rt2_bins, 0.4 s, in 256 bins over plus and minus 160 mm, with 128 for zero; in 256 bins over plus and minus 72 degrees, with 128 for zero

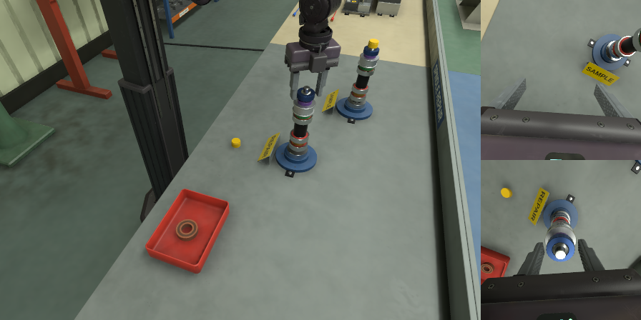R 466 -40 1046, 0 0 -100, 76 65 0, 54. L 380 364 1020, 30 17 -94, 50 -87 0, 110. Base. Camera 648 -691 1477, -35 61 -71, 88 48 -1

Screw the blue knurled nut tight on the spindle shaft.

0 128 128 128 128 128 150 178 128 128 128 128 128 128 0 128 128 128
